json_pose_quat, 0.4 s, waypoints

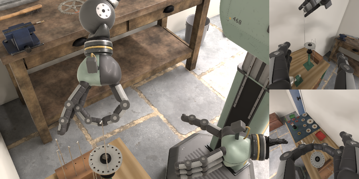R 727 88 1296, 38 65 -65, 86 -51 -1, 0, tips 0 -9 129, 23 78 145, 0 5 131, -23 82 144. L 554 175 1193, 68 -70 -20, -71 -70 3, 126, tips 0 76 145, 23 -74 147, 0 -74 147, -23 -74 147. Base. Camera 867 410 1761, -40 -57 -72, -83 56 1
{"right": {"position": [0.727, 0.088, 1.296], "rotation": [0.208, -0.790, -0.449, -0.361], "gripper": 0.000, "thumb": [0.000, -0.009, 0.129], "index": [0.023, 0.078, 0.145], "middle": [0.000, 0.005, 0.131], "ring": [-0.023, 0.082, 0.144]}, "left": {"position": [0.554, 0.175, 1.193], "rotation": [0.255, 0.718, -0.291, 0.579], "gripper": 0.126, "thumb": [0.000, 0.076, 0.145], "index": [0.023, -0.074, 0.147], "middle": [0.000, -0.074, 0.147], "ring": [-0.023, -0.074, 0.147]}, "base": [0.000, 0.000, 0.000]}

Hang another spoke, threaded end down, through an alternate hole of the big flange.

{"right": {"position": [0.727, 0.085, 1.167], "thumb": [0.000, -0.004, 0.126], "middle": [0.000, -0.006, 0.124]}}
